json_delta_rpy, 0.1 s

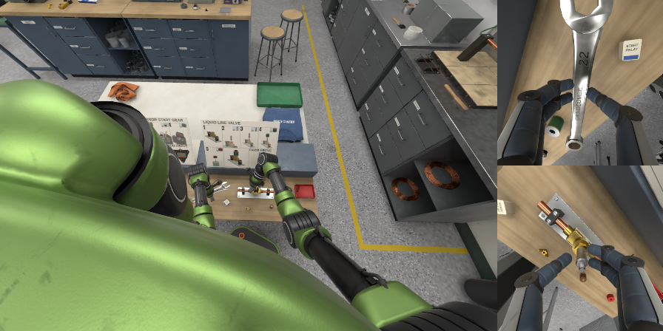R 393 149 905, 1 1 -100, 97 -23 1, 23, tips 0 -21 145, 12 19 146, -12 19 147. L 240 371 874, 8 13 -99, -58 -80 -16, 17, tips 0 17 145, 12 -17 146, -12 -16 146. Base. Head 29 63. Camera 89 32 1817, 40 21 -89, 48 -88 0

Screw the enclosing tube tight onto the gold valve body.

{"right": {"position": {"x": -0.4, "y": -0.3, "z": 0.0}, "rotation": {"roll": 0.1, "pitch": 0.1, "yaw": 10.7}, "grip": 0.11, "thumb": {"thumb_x": 0.0, "thumb_y": -4.5, "thumb_z": 0.0}}, "left": {"grip": 0.01}}
